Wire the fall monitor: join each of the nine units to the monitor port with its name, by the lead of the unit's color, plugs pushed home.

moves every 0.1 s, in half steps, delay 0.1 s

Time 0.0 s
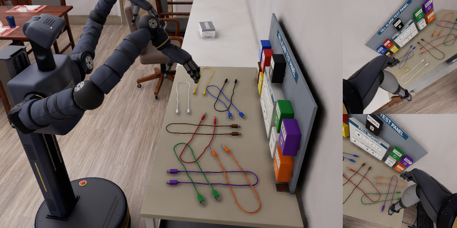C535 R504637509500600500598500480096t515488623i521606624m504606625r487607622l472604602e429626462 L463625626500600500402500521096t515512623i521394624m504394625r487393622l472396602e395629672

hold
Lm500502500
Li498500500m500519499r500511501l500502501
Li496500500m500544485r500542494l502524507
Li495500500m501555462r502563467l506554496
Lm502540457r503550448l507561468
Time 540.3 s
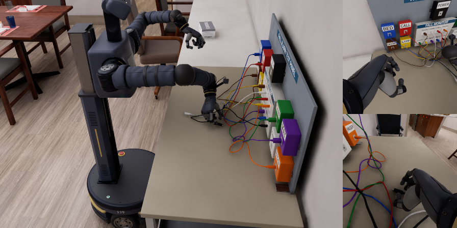C535 R550732561543586471445500417014t517526607i517568608m506543574r490540566l479539559e507653541 L528679668500587450400500501013t517473607i517433607m506457574r490460566l479461559e450658750

R500516500
R500510500
hold
hold
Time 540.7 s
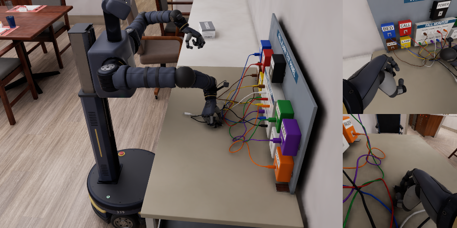C535 R551736561543586471444500417014t517526607i517568608m506543574r490540566l479539559e508656541 L527679668500587450400500501013t517473607i517433607m506457574r490460566l479461559e450658750

Rt501504500i501496500
Rt501505500i501495500
Ri500495500
Ri500495500
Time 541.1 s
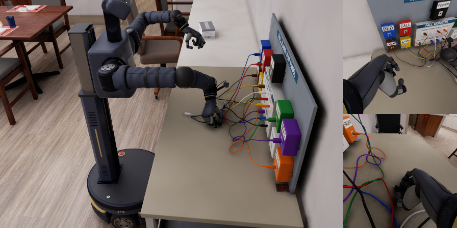C535 R551736561543586471444500417009t517529607i518565608m506543574r490540566l479539559e508656541 L527679668500587450400500501013t517473607i517433607m506457574r490460566l479461559e450658750

Rt500501500i500495500
Rt500502500i501495500
Rt500503500i501495500
Rt500504500i501495500
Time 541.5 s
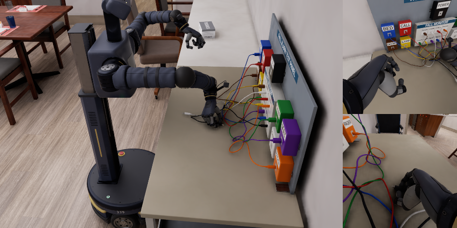C535 R551736561543586471444500417004t518532607i518559608m506543574r490540566l479539559e508656541 L527679668500587450400500501013t517473607i517433607m506457574r490460566l479461559e450658750

Rt500502498i500497498r500500499
Rt500507496i501492495m500500497r500500497l500501498
R500502500t501512493i502488492l500500497
Rt501513493i502488493m500500497r500500497
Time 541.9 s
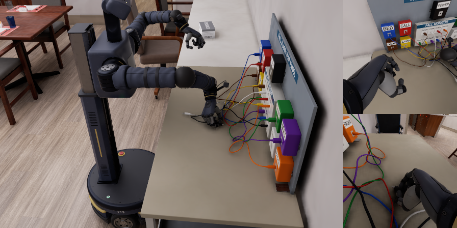C535 R551736561543586471444500417001t518533606i518557608m506543574r490540565l479539559e508656541 L527679668500587450400500501013t517473607i517433607m506457574r490460566l479461559e450658750

R500500500m500500497r500500497l501500498
R500494500m500500497r500500497l501501498
R500488500i495490495m500500497r500500497l501501498
R500478500t503512494i494491495m500500497r500500497l500500498
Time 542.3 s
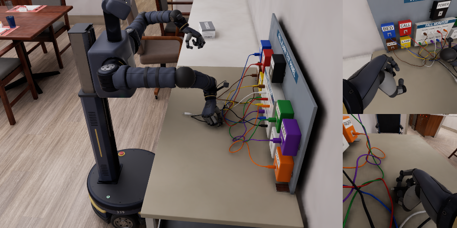C535 R551735561543586471445500417000t516535606i526554607m506543569r490540562l479540556e508655541 L527679668500587450400500501013t517473607i517433607m506457574r490460566l479461559e450658750

R500468500
R500452500t504513494m500500497r500501497l500500498
R500440500
R500432500
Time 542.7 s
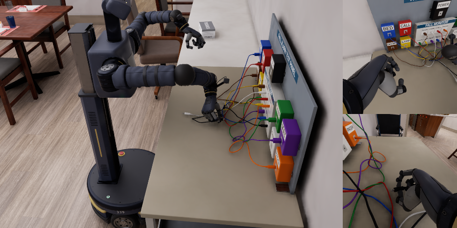C535 R551729561543586471445500417000t515535606i526554607m506543566r490540559l479540553e507651540 L528679668500587450400500501013t517473607i517433607m506457574r490460566l479461559e450658750

R498434499t504512493m500501498r499501499l500501499
R498458499
hold
Rm500501499r500501499l500501499
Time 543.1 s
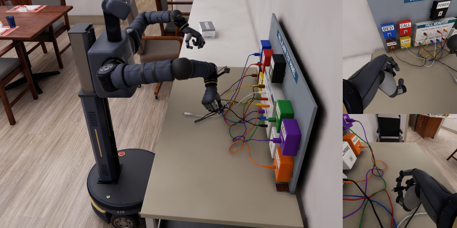C535 R550716561543586472445500417000t514536606i526554607m506544563r490542557l478541552e505644538 L527679668500587450400500501013t517473607i517433607m506457574r490460566l479461559e450658750

hold
R500500500
hold
R500512500
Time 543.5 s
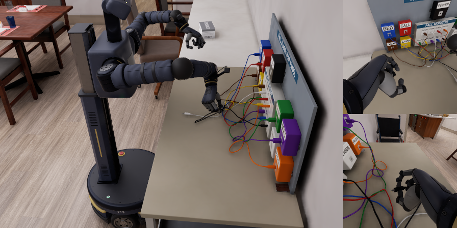C535 R550716561543586471444500417000t514536606i526554607m506545562r490542556l478542551e505644538 L527679668500587450400500501013t517473607i517433607m506457574r490460566l479461559e450658750

R500536500
R497556500
R496562499
R497556500
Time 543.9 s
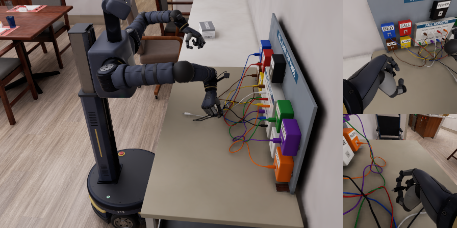C535 R550724561543586471444500417000t514536606i526554607m506545562r490542556l478542551e506648539 L528679668500587450400500501013t517473607i517433607m506457574r490460566l479461559e450658750

R497546500
R496536502
R497528500
R498518499t503506497i495495497
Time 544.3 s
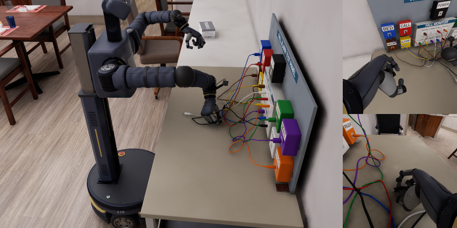C535 R550734561543586471444500417000t514536606i526554607m506545562r490542556l478542551e507654540 L528679668500587450400500501013t517473607i517433607m506457574r490460566l479461559e450658750

Rt501500500i498499500
Rt500498500i501501500
Rt500497500i504501499
Rt500496500i503502499
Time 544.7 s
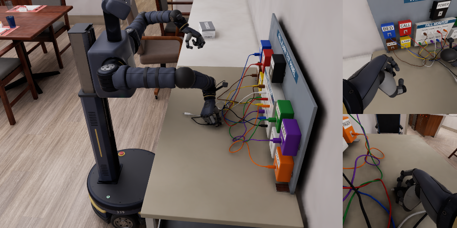C535 R549735561543585471445500417001t515534606i526556608m506545562r490542556l478542551e507656541 L527679668500587450400500501013t517473607i517433607m506457574r490460566l479461559e450658750

Rt500492502i501508500m500499503r500499502l500499501
Rt501490501i496511500m500499506r500497503l501497503
Rt502490501i493509500r500498506l500499504
Rt503493499i493504500m500500506r500499504l500499503
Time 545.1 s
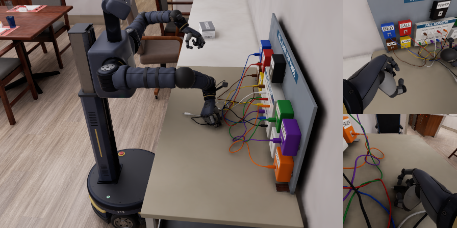C535 R549735561543586471445500417014t515525607i526565608m506544567r490540558l478540553e507656541 L527679668500587450400500501013t517473607i517433607m506457574r490460566l479461559e450658750

Ri494501500m500500506r500500503l500501504
R500496500500494500500t501503500i497500500r500500503
R498488499500482500500t500505500i498500500m500500503r500500504
R497480498500472500500t499505500i498500500r500500504l501500501
